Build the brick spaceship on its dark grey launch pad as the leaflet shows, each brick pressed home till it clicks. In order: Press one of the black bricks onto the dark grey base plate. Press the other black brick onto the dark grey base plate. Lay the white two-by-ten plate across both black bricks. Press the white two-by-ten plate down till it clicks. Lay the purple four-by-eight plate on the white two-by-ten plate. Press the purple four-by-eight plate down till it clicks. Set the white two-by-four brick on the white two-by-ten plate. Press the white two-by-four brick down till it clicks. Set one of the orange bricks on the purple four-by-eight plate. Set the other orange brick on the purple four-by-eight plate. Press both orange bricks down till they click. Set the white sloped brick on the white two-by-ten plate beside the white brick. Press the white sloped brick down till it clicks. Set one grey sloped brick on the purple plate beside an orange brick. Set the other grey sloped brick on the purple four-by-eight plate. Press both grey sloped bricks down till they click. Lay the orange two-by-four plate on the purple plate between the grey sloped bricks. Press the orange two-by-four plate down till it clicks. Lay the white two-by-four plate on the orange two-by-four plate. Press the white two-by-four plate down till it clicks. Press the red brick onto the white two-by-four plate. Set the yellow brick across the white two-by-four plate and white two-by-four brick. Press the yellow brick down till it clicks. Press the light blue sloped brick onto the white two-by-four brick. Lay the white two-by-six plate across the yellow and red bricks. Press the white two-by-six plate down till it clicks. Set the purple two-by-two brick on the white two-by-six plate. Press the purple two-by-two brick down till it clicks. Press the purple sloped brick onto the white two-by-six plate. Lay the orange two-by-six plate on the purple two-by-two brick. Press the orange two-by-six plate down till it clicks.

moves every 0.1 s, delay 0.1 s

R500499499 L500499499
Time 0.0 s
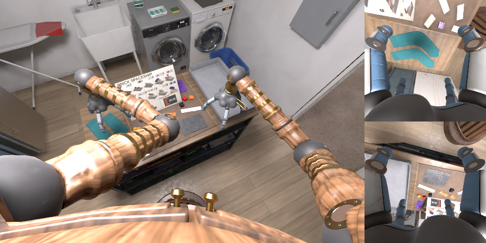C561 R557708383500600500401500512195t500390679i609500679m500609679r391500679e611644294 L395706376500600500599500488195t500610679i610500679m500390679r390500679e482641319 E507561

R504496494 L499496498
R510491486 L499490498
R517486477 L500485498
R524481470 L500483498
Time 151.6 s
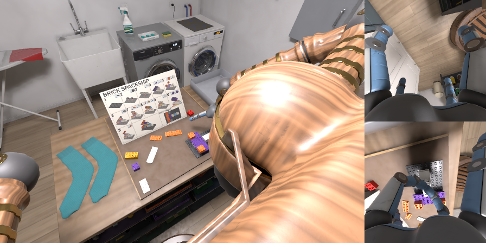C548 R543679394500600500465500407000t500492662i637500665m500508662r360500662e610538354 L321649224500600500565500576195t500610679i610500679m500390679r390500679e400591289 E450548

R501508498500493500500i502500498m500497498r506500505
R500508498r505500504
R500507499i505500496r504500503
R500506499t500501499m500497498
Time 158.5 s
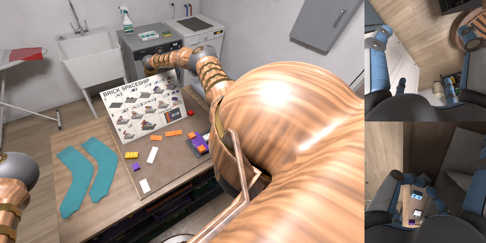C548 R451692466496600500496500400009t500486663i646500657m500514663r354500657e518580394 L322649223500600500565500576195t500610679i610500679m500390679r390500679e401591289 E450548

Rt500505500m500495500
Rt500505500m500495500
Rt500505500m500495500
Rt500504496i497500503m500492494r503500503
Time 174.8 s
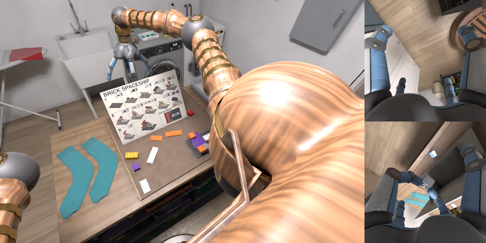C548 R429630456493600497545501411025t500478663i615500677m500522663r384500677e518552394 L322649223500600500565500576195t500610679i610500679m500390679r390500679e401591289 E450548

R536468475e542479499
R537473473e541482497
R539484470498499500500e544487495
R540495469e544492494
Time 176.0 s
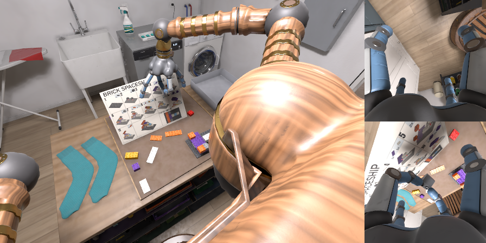C548 R479638421494600496548500412025t500478663i615500677m500522663r384500677e577545382 L322649223500600500565500576195t500610679i610500679m500390679r390500679e401591289 E450548

R536527473e530511486
R536527473e529510485
R535527472500499500500e528511484
R535527472e529513482
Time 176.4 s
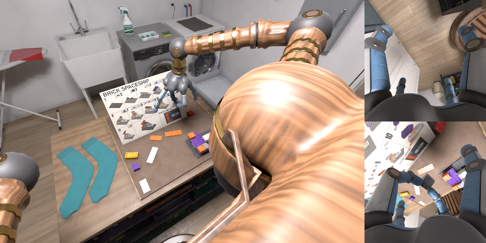C548 R494651409493600496548500412025t500478663i615500677m500522663r384500677e592549374 L322649223500600500565500576195t500610679i610500679m500390679r390500679e400591289 E450548

R536527473e528513481
R536527473e525511481
R535528473e525512480
R532528475499499500500e521513482
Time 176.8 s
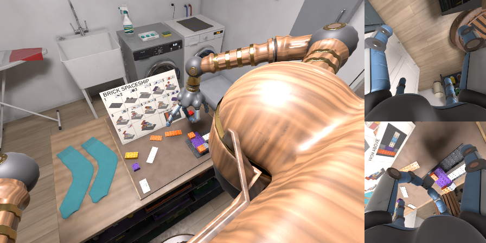C548 R510664398493600496549500413025t500478663i615500677m500522663r384500677e605554364 L321649224500600500565500576195t500610679i610500679m500390679r390500679e400591289 E450548

R523531482
R513534489
R506531495
R502523498
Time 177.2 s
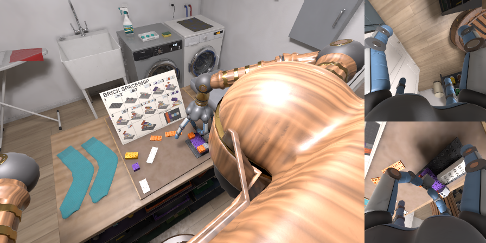C548 R517679393493600495549499413025t500478663i615500677m500522663r384500677e609563361 L321649224500600500565500576195t500610679i610500679m500390679r390500679e400592289 E450548

R500512498
hold
hold
hold
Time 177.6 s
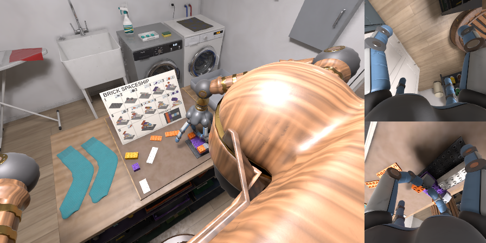C548 R517682392493600495549499413025t500478663i615500677m500522663r384500677e609565361 L321649224500600500565500576195t500610679i610500679m500390679r390500679e400592289 E450548

R499500499
R498501499500501499500t500507495m500486490
hold
R500500499
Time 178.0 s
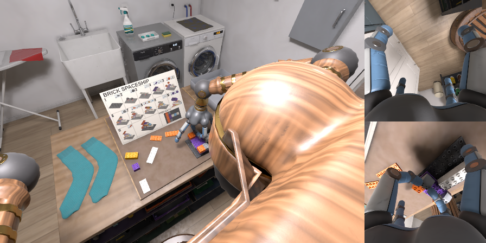C548 R517683392494600495549499413025t500477663i615500677m500522663r384500677e608565362 L321649224500600500565500576195t500610679i610500679m500390679r390500679e400592289 E450548

R500501498
R500501498
R500501498
R500501499
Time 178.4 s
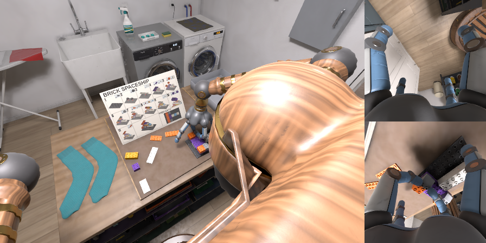C548 R517683392494600495549499413025t500477663i615500677m500521663r384500677e608566362 L321649224500600500565500576195t500610679i610500679m500390679r390500679e400592289 E450548

hold
hold
R500499498t500510494i501500500m500485489
R500498498t500509495m500487491
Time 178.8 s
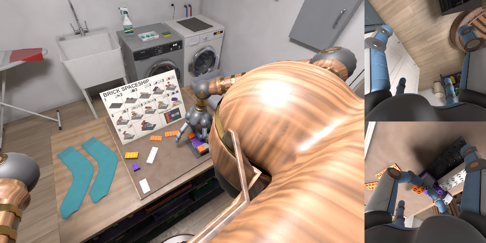C548 R517683392494600495549499413025t500477663i616500677m500521663r384500677e608566362 L321649224500600500565500576195t500610679i610500679m500390679r390500679e400592289 E450548

Rt500503498i499500500m500495497
Rt500499499i499500500m500501500
Rt500498499m500502500
Rt500498499m500503500
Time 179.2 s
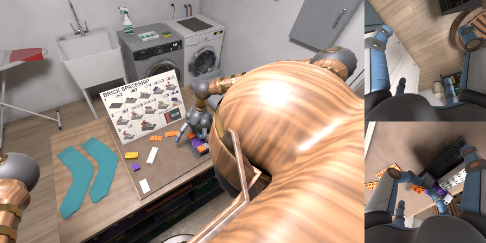C548 R516683392494600495549499413026t500476663i615500677m500522662r384500677e608566362 L321649224500600500565500576195t500610679i610500679m500390679r390500679e400592289 E450548

Rt500495500i509500496m500506500r492500496
Ri519500489r483500491
Rt500498500i520500488r483500490
R500497499i519500487r484500490
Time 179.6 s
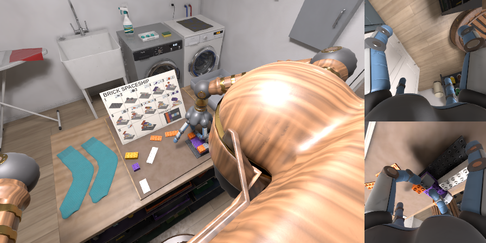C548 R517683392494600495549499413036t500472663i631500669m500527662r370500670e608566362 L321649224500600500565500576195t500610679i610500679m500390679r390500679e400592289 E450548

R501488498i513500490r488500491
R501480496t500497500i508500494m500503501r489500491e499485500
R503483494501500499500t500493502i505500496m500509504r493500494
R504490492t500489508m500514511
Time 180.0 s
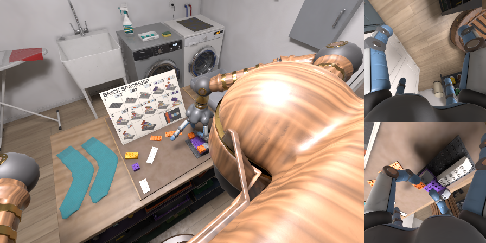C548 R517677391495600496549499413042t500469663i644500659m500531664r356500660e608560361 L321649224500600500565500576195t500610679i610500679m500390679r390500679e400591289 E450548

R504494492501500499500t500486514m500516514r498500498
R504495491501500499500t500488512i501500499m500513512
R504495491501500498500m500507506
R505494491t500497502
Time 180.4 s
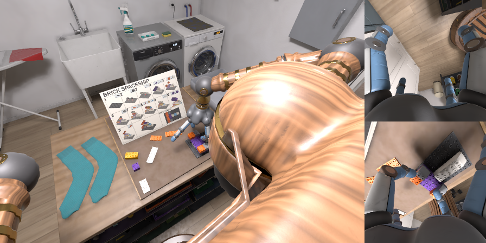C548 R519675388497600497548499413074t500454678i646500658m500548679r355500658e610558359 L321649224500600500565500576195t500610679i610500679m500390679r390500679e400591289 E450548

R504496491501500499500t500499500
R504498492501500499500
R503500493501500499500t500498501e498494502
R503501494e493490505
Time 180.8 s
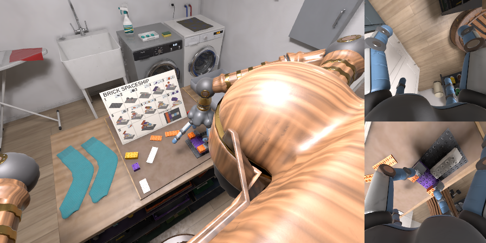C548 R521674385498600499548500413076t500453678i646500657m500548679r354500658e610556358 L321649224500600500565500576195t500610679i610500679m500390679r390500679e400591289 E450548

R503502493501500499500e494488505
R503502493e493491505
R503502493e495497503
R503501494501500499500
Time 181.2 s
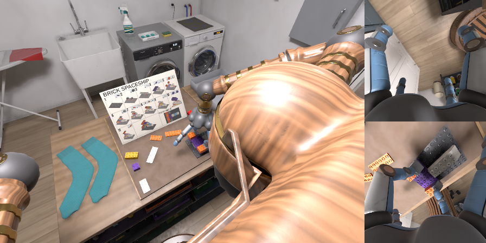C548 R522675383499600500548500413078t500451679i646500657m500548679r354500658e609551359 L321649224500600500565500576195t500610679i610500679m500390679r390500679e400591289 E450548

R502501495
R501500497500500500500
hold
hold
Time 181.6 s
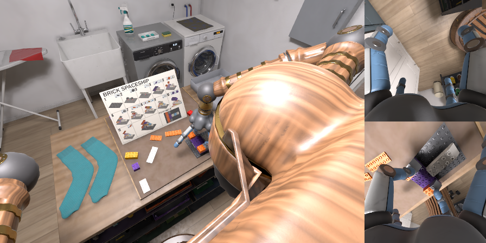C548 R523676382500600500548500412078t500451679i646500657m500548679r354500658e609551359 L321649224500600500565500576195t500610679i610500679m500390679r390500679e400591289 E450548

hold
hold
R500499499
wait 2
R500503499
R500506499
R500506498
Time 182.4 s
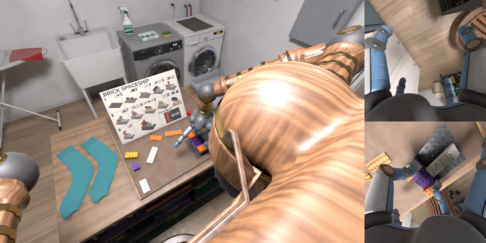C548 R523677382500600500548500412078t500451679i646500657m500548679r354500658e609553360 L321649224500600500565500576195t500610679i610500679m500390679r390500679e400591289 E450548

R500506498
R500508498
R500510499499500500500
R500511499m499502501
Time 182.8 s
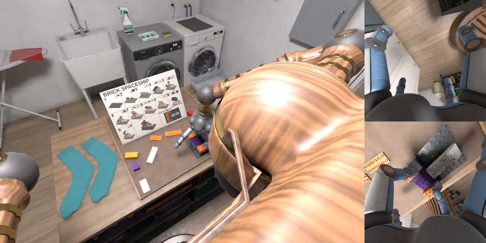C548 R522679383500600500548500413074t500453678i646500657m501547678r354500658e609554361 L321649224500600500565500576195t500610679i610500679m500390679r390500679e400591290 E450548

R500512499t500497501
R500513499m499502502
R500514498t500495502
Rt500494502m498502503
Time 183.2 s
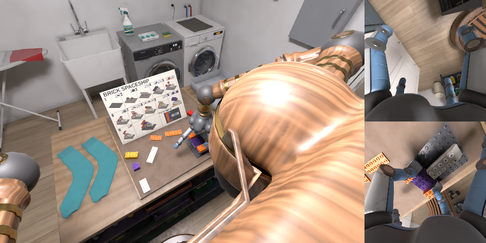C548 R522680383500600500549500413073t500455677i646500657m501548677r354500658e608555362 L321649224500600500565500576195t500610679i610500679m500390679r390500679e400591290 E450548

Rt500494503
Rt500493503
Rm498503504
Rt500492503m497503504
hold
Rt500491504m497504504
Rm497505504
Rt500490504
hold
R500515499t500489504m496506504
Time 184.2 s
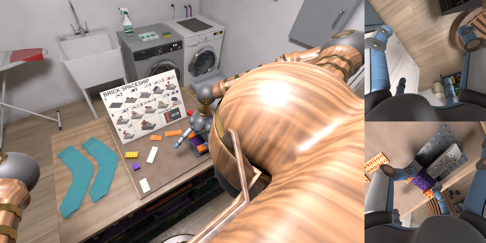C548 R522679383500600500549500413073t500454678i646500657m501547678r354500658e608555362 L321649225500600500565500576195t500610679i610500679m500390679r390500679e400591291 E450548

hold
Rm496507504
R500513499t500488504
R500510499m496508504
R500507499500500500500t500487503
R499505499t500487503
R499502499t500487503m496509503
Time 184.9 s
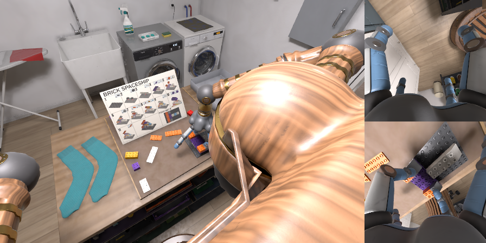C548 R523679383500600499549499413073t500453679i646500657m500546679r354500658e608554361 L321649224500600500565500576195t500610679i610500679m500390679r390500679e400591290 E450548

R499500499t500486503
R499499498m496509503
R499497498m497509502
R497494498t500487502
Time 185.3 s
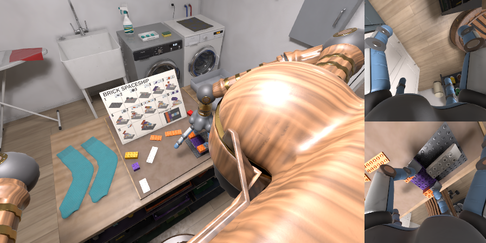C548 R523678382500600499549499413078t500451680i646500657m498549681r354500658e609553360 L321648224500600500565500576195t500610679i610500679m500390679r390500679e400591289 E450548

R492490498501500501500m499507500
R481488496500499501500t500512494m502490492
R467490493499497502500t500518491m503480483
R455495491498496502500t500515493m503486489
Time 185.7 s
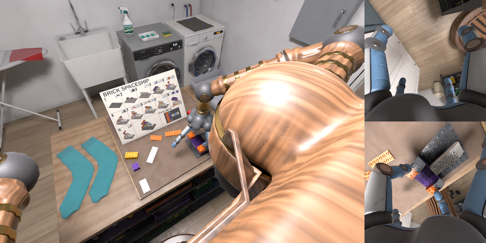C548 R516674381499600499550500413080t500448678i646500657m498548677r354500658e604552364 L321648224500600500565500576195t500610679i610500679m500390679r390500679e400591289 E450548

R449499491497496503500t500508495m501493492
R447503491497495503500t500508493m500495495e462516532
R448505491498495503500t500506492m500495495
R449506490498496503500t500505493m500495497
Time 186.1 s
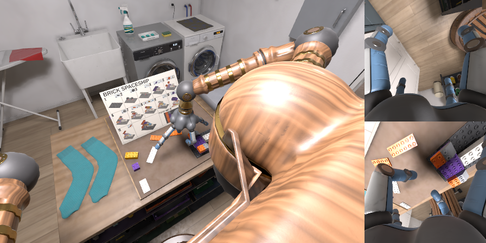C548 R494675378495600495556498417053t500463669i646500657m500535665r354500658e588559378 L321649224500600500565500576195t500610679i610500679m500390679r390500679e401591289 E450548

R449507490498496504500
R448507490498495504500t500502498
R448507491498496504500t500502499
R448508491498496504500t500502500e456520517
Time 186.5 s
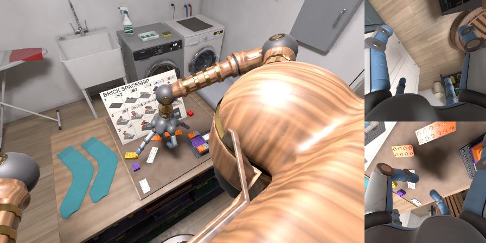C548 R470678374491599491562498421045t500466663i646500657m500531663r354500658e570569387 L322649224500600500565500576195t500610679i610500679m500390679r390500679e401591289 E450548

R449508491498496504500t500501501i498500502m500496498r501500501e455520514
R449508491499496504500t500499500i501500500m501500500r499500500e456519512
R450507491499496504500t500500499i500500501m500498499r500501500
R456506491499496504500t500503497i495500504m500495498r505500504
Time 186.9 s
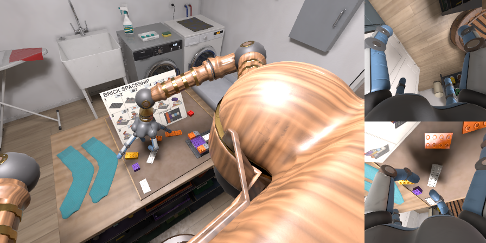C548 R448682370487598487566499425043t500467663i646500657m500529662r353500657e551576393 L322649224500600500565500576195t500610679i610500679m500390679r390500679e401591289 E450548

R467504493499497503500t500506496i493500506m500492495r508500507
R481503495t500499500i502500498m500502501r496500497
R493500498t500499502i503500497m500506503r491500492
R499499499i505500496r493500493
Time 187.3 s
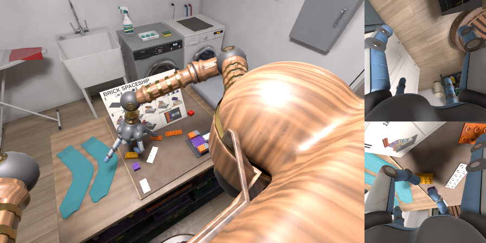C548 R435683368485598485569499428037t500469661i640500663m500526660r359500662e543580393 L322648224500600500565500576195t500610679i610500679m500390679r390500679e401591289 E450548

R501499499500500501500t500500501i505500496r496500496
Ri508500493r496500496
R500500499i505500496r495500496
hold
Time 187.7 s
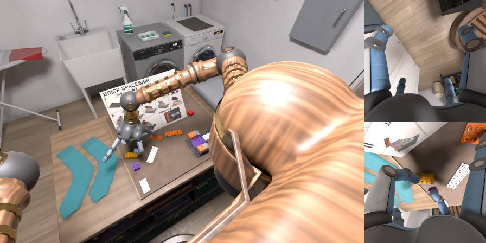C548 R435683368484598485569500428042t500469663i644500659m500531663r357500661e543580393 L322648224500600500565500576195t500610679i610500679m500390679r390500679e401591289 E450548

Rr497500497
hold
hold
R500506499
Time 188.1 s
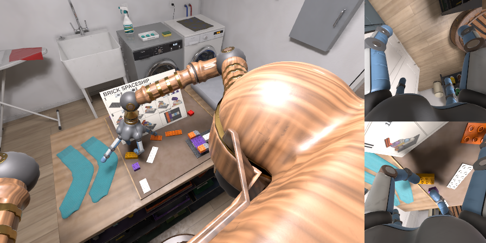C548 R435683368484598485569500428043t500469663i646500658m500531663r354500657e544580393 L322648224500600500565500576195t500610679i610500679m500390679r390500679e401591289 E450548

R500512499
R500514499
R499512498e494505500
R494507494e489505500
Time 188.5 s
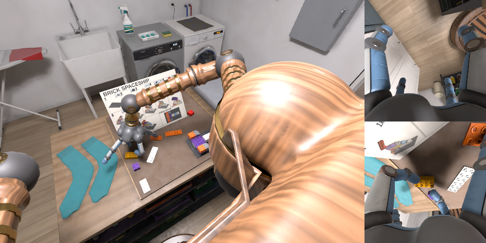C548 R435689368484598484569500428043t500469663i646500658m500531663r354500657e542584393 L322648224500600500565500576195t500610679i610500679m500390679r390500679e401591289 E450548

R488502491e485504501
R482500488
R479499485
R479500482
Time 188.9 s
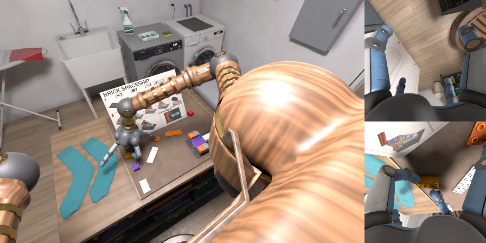C548 R429690365485598485569500428043t500469663i648500655m500531663r354500657e534585394 L322649224500600500565500576195t500610679i610500679m500390679r390500679e401591289 E450548

R481500481i497500503
R485499478i496500504
R489499476
R493499477i498500502
